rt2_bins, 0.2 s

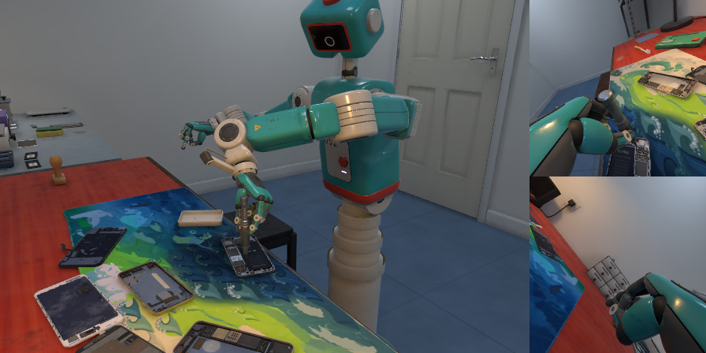R 410 -220 863, 67 3 -74, 74 4 67, 0, tips 14 29 53, 12 32 82, 4 29 49, -6 27 43, -15 25 40. L 476 222 833, 45 22 -87, 39 -92 -3, 4, tips 10 -22 83, 10 -42 83, 4 -29 42, -6 -27 38, -14 -27 34. Camera 745 728 1108, -49 -81 -31, -85 52 -1

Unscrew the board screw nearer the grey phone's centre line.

0 128 128 128 128 128 128 255 128 128 128 128 128 128 128 128 128 128 128 128 128 128 128 128 128 129 128 128 114 255 128 128 128 128 128 128 128 128 128 128 128 128 128 128 128
